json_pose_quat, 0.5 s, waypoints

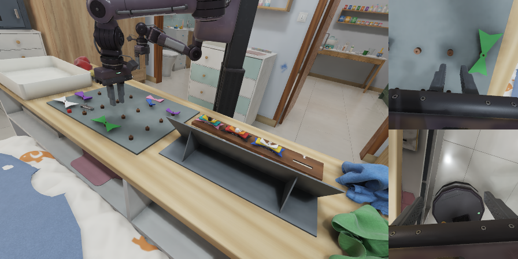R 442 -110 835, 0 0 -100, -26 -96 0, 110. L 410 500 858, 0 -1 -100, 58 82 -1, 25. Base. Camera 184 1130 1157, -9 -84 -53, -99 3 12
{"right": {"position": [0.442, -0.110, 0.835], "rotation": [0.001, 0.991, -0.133, -0.001], "gripper": 0.110}, "left": {"position": [0.410, 0.500, 0.858], "rotation": [0.001, -0.303, -0.953, 0.003], "gripper": 0.025}, "base": [0.000, 0.000, 0.000]}

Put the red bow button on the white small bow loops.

{"left": {"position": [0.595, 0.492, 0.855], "rotation": [0.000, -0.305, -0.952, 0.000]}}
